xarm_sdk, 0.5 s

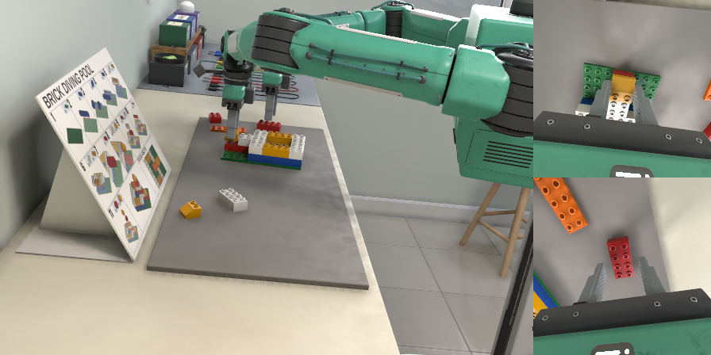R 606 -340 58, 0 0 -100, 8 -100 0, 46. L 644 -108 64, 0 0 -100, 15 -99 0, 30. Base. Camera 239 1287 523, 20 -91 -37, -96 -25 10
right.set_servo_cartesian([606.4, -340.4, 58.1, 180.0, 0.0, 4.5])
right.set_gripper_position(359)
left.set_servo_cartesian([643.7, -108.0, 63.7, -179.8, 0.0, 8.8])
left.set_gripper_position(235)
base.move(0.0, 0.0, 0.0)

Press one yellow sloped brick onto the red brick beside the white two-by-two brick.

right.set_servo_cartesian([606.5, -340.3, 55.7, 180.0, 0.0, 4.5])
left.set_servo_cartesian([640.7, -110.0, 56.5, -179.8, 0.1, 8.8])
left.set_gripper_position(0)
base.move(0.1, 0.0, 0.0)
